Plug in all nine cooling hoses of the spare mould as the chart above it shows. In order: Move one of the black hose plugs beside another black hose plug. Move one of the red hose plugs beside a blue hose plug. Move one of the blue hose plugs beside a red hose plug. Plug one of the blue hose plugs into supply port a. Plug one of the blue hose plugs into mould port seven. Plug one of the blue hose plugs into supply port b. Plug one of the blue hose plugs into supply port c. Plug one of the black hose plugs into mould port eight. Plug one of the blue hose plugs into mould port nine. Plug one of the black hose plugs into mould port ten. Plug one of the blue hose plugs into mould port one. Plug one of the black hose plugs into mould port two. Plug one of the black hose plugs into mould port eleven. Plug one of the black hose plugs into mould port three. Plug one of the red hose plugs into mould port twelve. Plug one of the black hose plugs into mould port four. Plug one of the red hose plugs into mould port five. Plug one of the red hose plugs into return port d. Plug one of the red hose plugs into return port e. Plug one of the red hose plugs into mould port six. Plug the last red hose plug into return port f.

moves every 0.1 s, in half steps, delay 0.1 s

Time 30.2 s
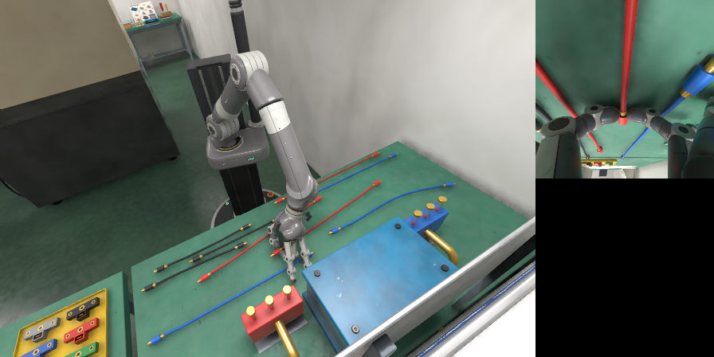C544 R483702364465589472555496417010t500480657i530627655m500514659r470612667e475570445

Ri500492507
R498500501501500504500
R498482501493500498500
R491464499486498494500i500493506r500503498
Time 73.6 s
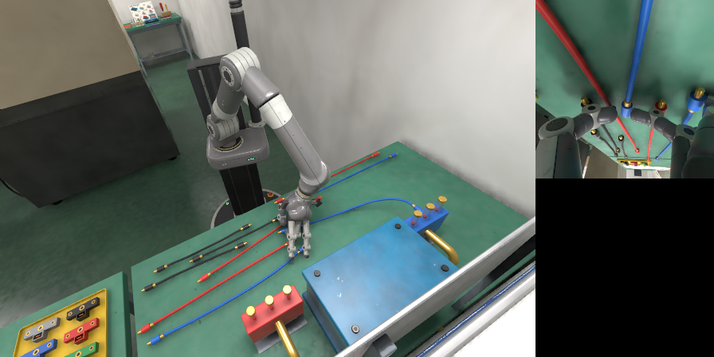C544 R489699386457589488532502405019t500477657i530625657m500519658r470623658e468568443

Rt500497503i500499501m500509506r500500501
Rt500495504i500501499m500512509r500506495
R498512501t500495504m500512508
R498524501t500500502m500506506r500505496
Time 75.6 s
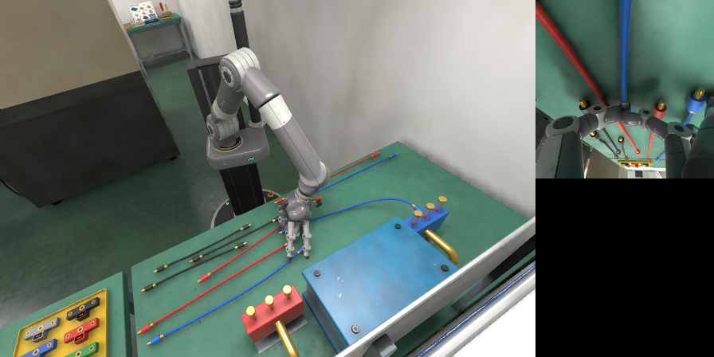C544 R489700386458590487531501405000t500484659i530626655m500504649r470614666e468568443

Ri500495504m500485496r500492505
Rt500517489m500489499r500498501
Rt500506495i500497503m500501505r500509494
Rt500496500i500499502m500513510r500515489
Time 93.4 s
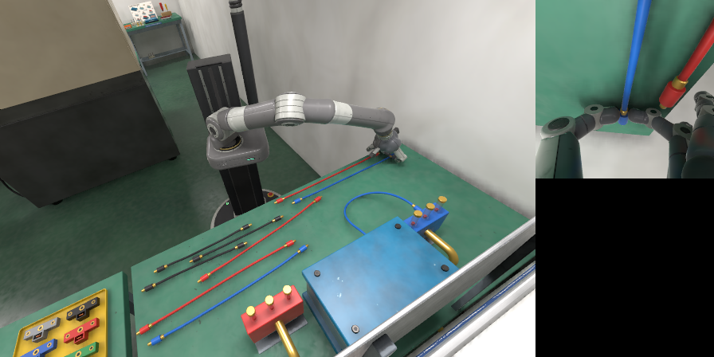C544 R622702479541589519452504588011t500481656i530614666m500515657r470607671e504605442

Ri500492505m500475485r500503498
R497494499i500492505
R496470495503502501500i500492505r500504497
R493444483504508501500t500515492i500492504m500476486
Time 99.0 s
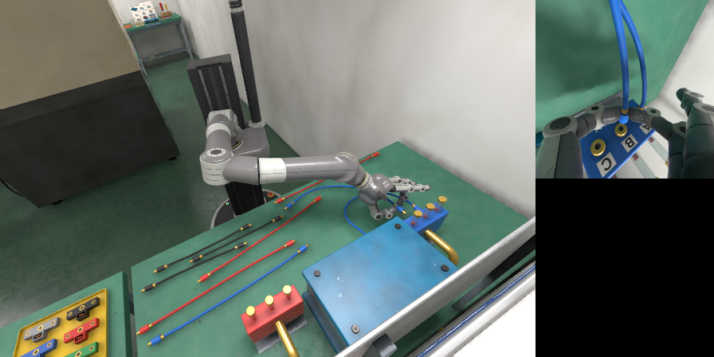C544 R590681388572568488566436538011t500481658i530593677m500515660r470607671e442623398

hold
hold
R499498492501502497500
R501496485
R502494480503502497500
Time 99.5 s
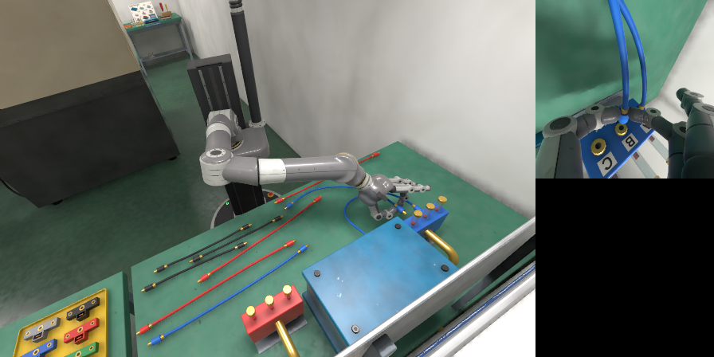C544 R591681387573567488566435537011t500481658i530593677m500515660r470607671e442624398

R505496482
R507500483501500497500e501518497
R510502486
R508502487
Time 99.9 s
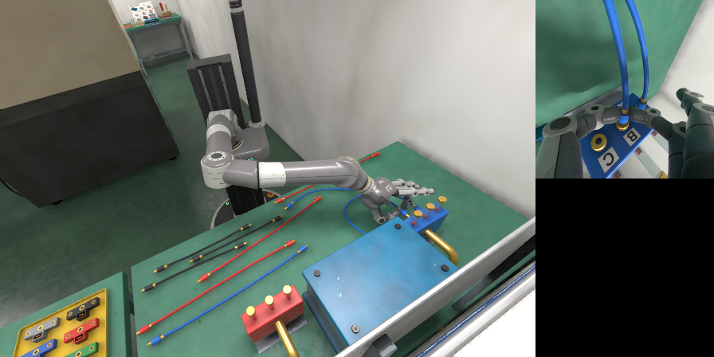C544 R592681384574566489565433536011t500481658i530593677m500515660r470607671e442626398

R503500491
Rt500509495i500501500m500484491r500501499
Rt500511494m500482489
R501500496t500513493m500479487
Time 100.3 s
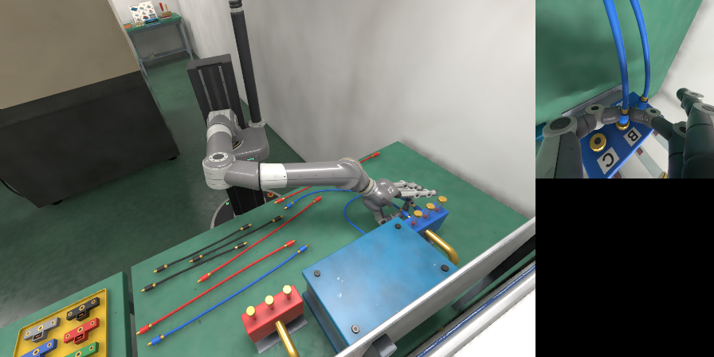C544 R593681382574566489565433536011t500481658i530594676m500515660r470606672e443627398

Rt500515492m500477485
Rt500517490m500473482
R502498493t500518489m500472481
R505498490500498500500
R506500486
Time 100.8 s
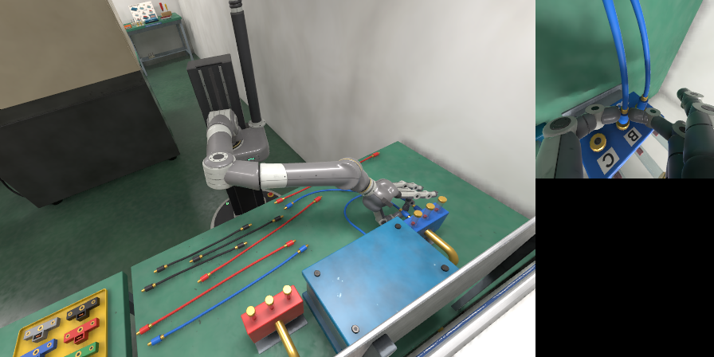C544 R593681382574566489565433536010t500481658i530594677m500515659r470603673e443627398

R508500485
R509500482
R510500478
hold
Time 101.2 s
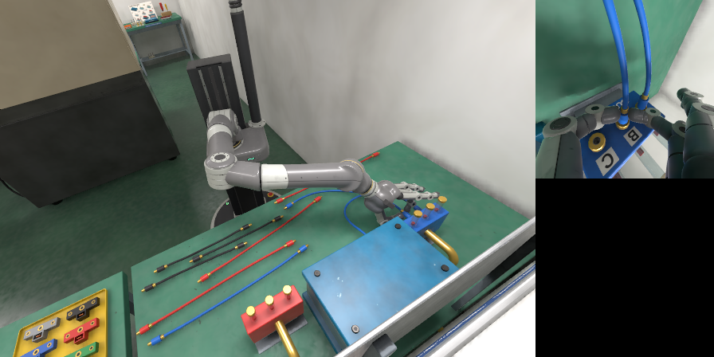C544 R594681381574566490565433536010t500481658i530594677m500515659r470603673e445628398

R508500485
R508500485
hold
hold
R502500493
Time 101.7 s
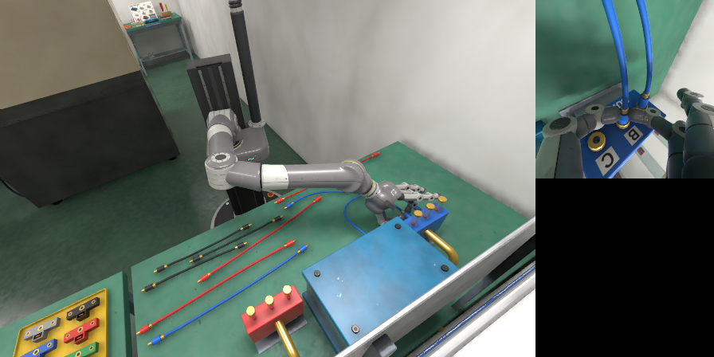C544 R594681380574566490565433536010t500481657i530594677m500515659r470603673e445628398

R500500500t500514492m500479487r500504498
R501500502t500505497m500492496r500501499
R500500500t500499500m500500501r500499500
Rt500498500m500501500r500499501
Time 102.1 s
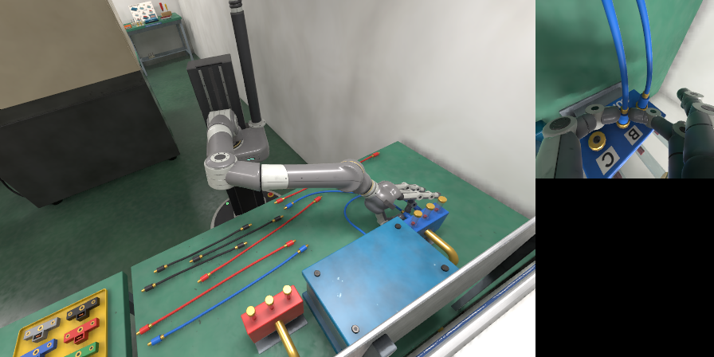C544 R594681380574566489565433536011t500481658i530594677m500515659r470604673e444628398

Rt500497500m500503500r500496502
Rt500497500
Ri500504498m500503500r500501499
Rt500499500r500502499
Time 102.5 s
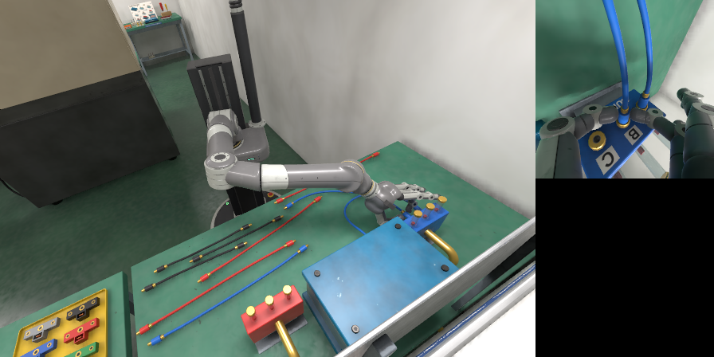C544 R594681380574566490565433536017t500478658i530595677m500518660r470600675e444628398

R496498501t500497500i500511494m500504500r500508496
R480484504i500517490m500504500r500514491
R462468506i500519488r500514491e461482498
R442466504499504503500i500517488e445476499
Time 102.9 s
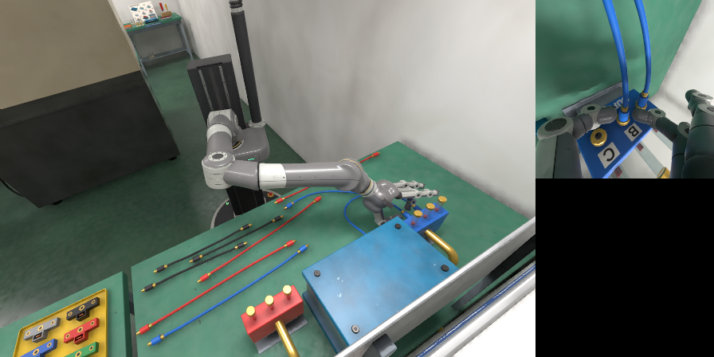C544 R591679381574566489565433536024t500475657i530608669m500522660r470611668e443627398

R429474501499508504500i500512491r500506495
R418480501497512505500r500505496
R405488499496516508500i500504497r500505496
R394494496497520511500r500505496e422448518
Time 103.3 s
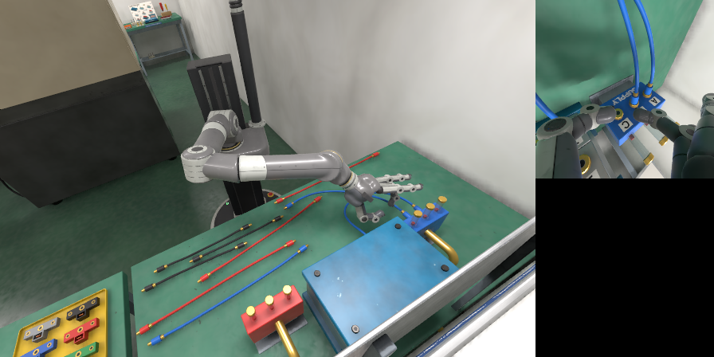C544 R574673381571568482569436533025t500475658i530623658m500523660r470618663e429619398

R387496494497522511500r500505495e421452523
R383498495497524511500r500504496e421450529
R382498493498524513500r500504496e425448536
R383496489498524513500r500503497e431448541
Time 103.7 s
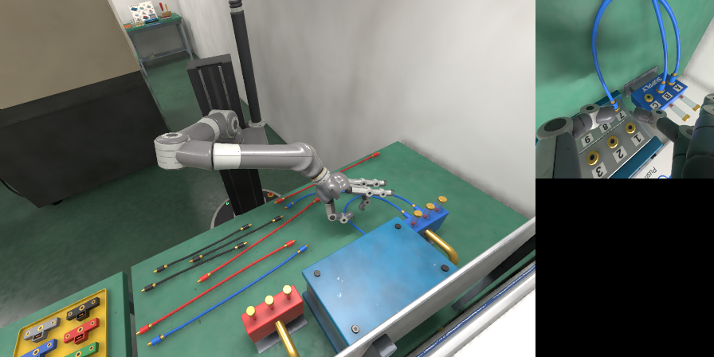C544 R549673379562572469578442521026t500474658i530625657m500523660r470620661e411608403

R384496484500526513500e434454542
R384498478500526513500e441458544
R387500473500526515500r500503497e445460545
R387498469500526515500r500503497e452462547
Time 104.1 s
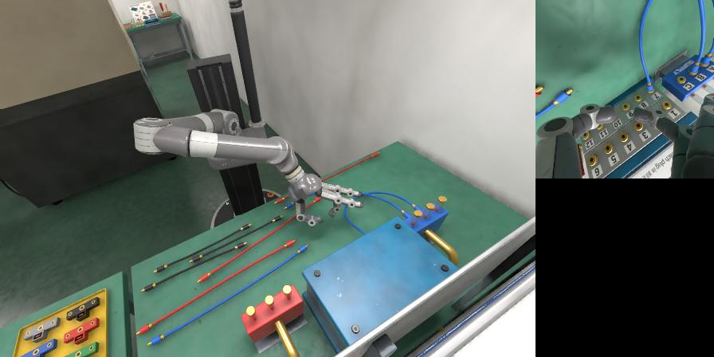C544 R526672376550576459585448508026t500474658i530625657m500523660r470619662e395598413

R389498466500526515500r500503497e454464546
R389500462500526515500r500503497e459468544
R392500457502526514500e467472542
R393500454502526512500e473474540
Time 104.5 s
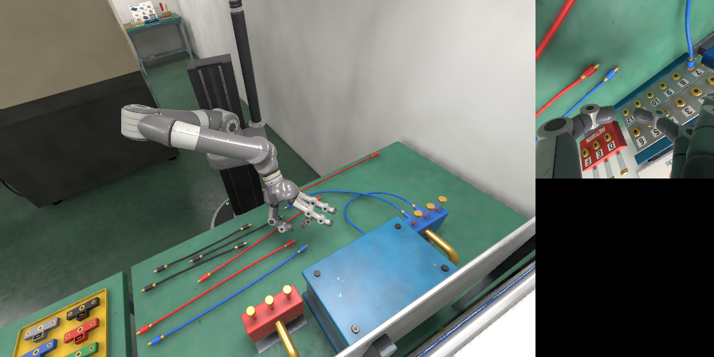C544 R497672367532581450590458489026t500474658i530624657m500523660r470616664e384591423

R394498450502528512500e477476534
R395500447504528513500r500506495e486480528
R396504445504526513500e491484524
R398504444504526513500e495488516
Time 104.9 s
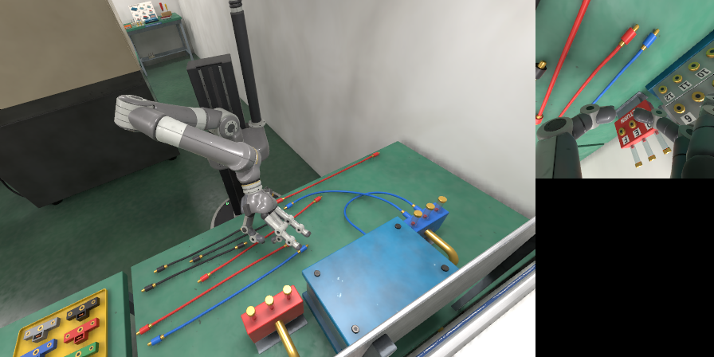C544 R473672356514584447589466470026t500474658i530624657m500523660r470617664e378586431

R400506442506526513500r500505496
R401510439506526511500r500505496
R401514439504526511500r500505496e505500494
R400516437506526511500r500504496e508508487
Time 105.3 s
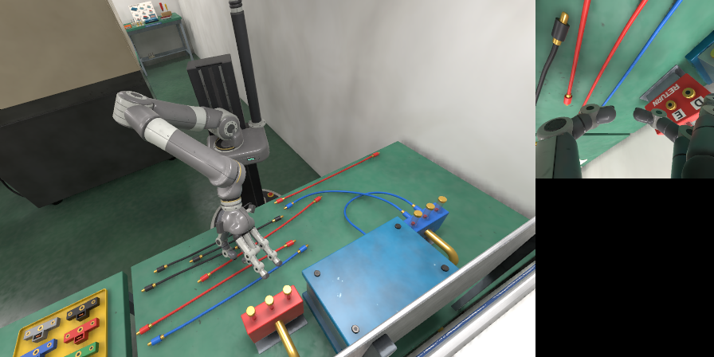C544 R450674342497586450584475451026t500474658i530624657m500523660r470622660e377585433

R404518436506526511500e512512479
R408520435506526511500r500503497e515516474
R407520433507526510500e517522467
R407524431507524510500r500503497e520528462
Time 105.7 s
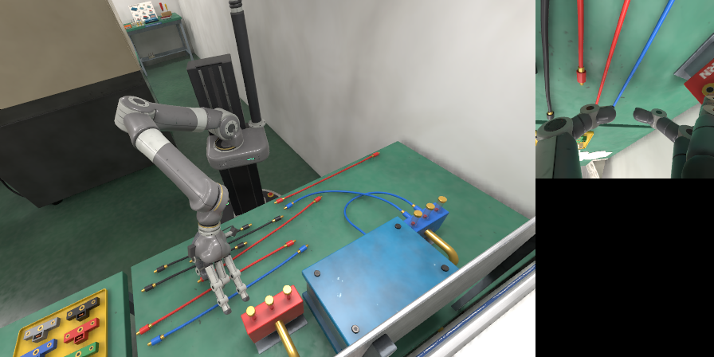C544 R431678330482588456575483436026t500474658i530624657m500523660r470621660e379588429

R409528430507524508500r500504496e523534459
R411528430507526508500e527542454
R413528431507524508500e530550450
R421530435507522508500e535554451
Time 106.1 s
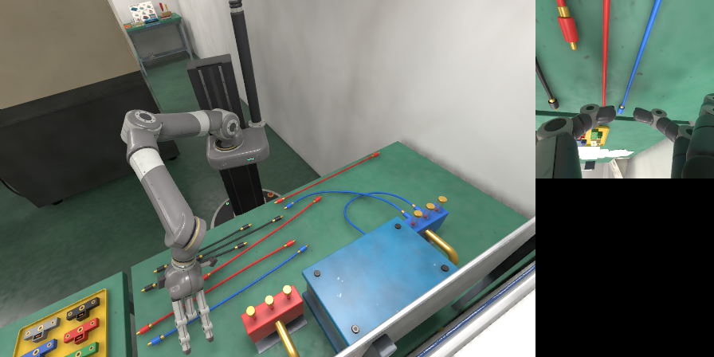C544 R407684313468589468560493420026t500474658i530624657m500523660r470621660e384595420

R431526442506520506500e535556453
R451518457504514505500e531542465
R468514472501508504500
R485508486
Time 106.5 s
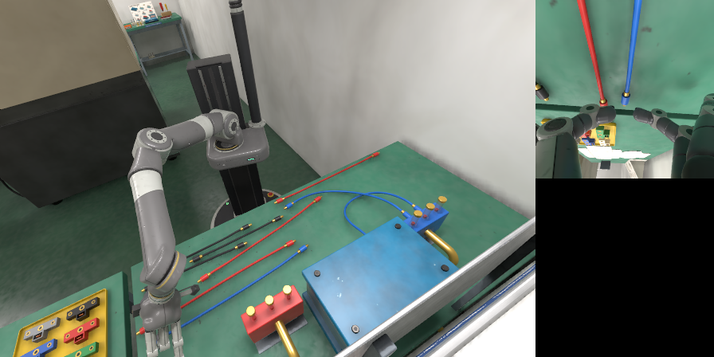C544 R393689302461589478549500413026t500474658i530624657m500523660r470621660e391607410

R493502492499502503500
hold
R501500497500500500500
hold
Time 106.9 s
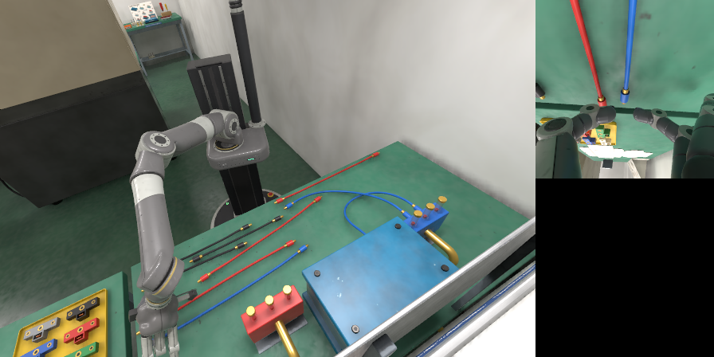C544 R392690300460589478548500412026t500474658i530624657m500523660r470621660e393609408

hold
hold
R497520499
R494540495500502500500
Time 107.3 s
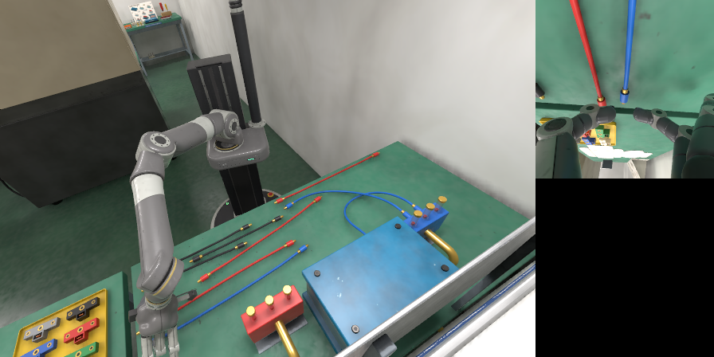C544 R392690300460589478548500412026t500474658i530624657m500523660r470621660e393609408

R494546495
R497540499
R500534500
R500528500
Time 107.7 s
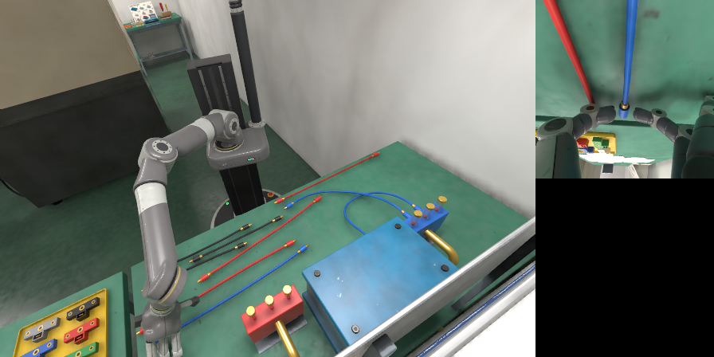C544 R391700299460589479547500412026t500474658i530625657m500523660r470621660e393614407

R500522500
Rt500505500m500495500r500503497
R502514499i500498502
hold
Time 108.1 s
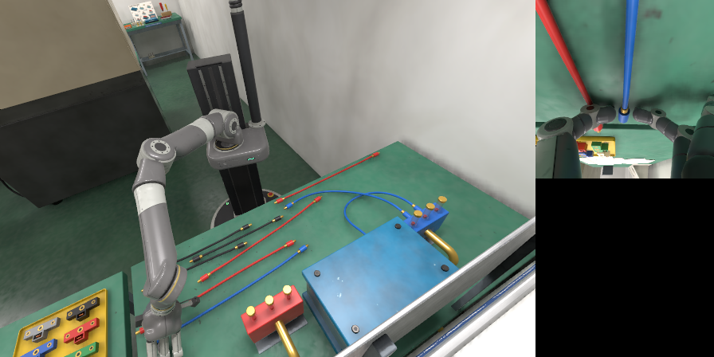C544 R390701299461589477547497412022t500476658i530627655m500521660r470621660e391615407

Rt500504500m500495500r500504496
Rm500495500
Rt500504500m500495500
Rt500501500m500501500
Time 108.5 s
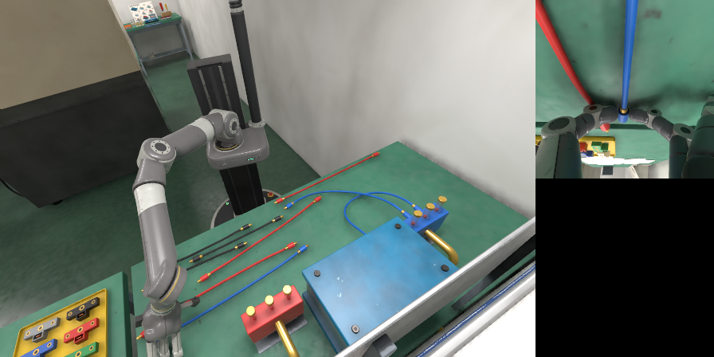C544 R390701299461589477547497412015t500478658i530627655m500516660r470620661e392615407

Rt500507496i500496504m500490494r500503497
Rt500513492i500493507m500479487r500499500
Rt500518489i500491508m500472481r500496503
Ri500490508m500473482r500494504
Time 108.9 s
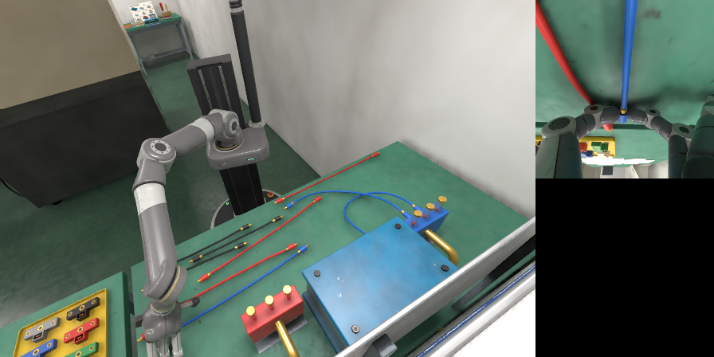C544 R391701299462589476547497412011t500480657i530626656m500514659r470617664e392615407

Rt500518490i500489509r500496503
Ri500488510m500472482r500498502
Rt500519489i500487510m500472481
Ri500487510r500500499
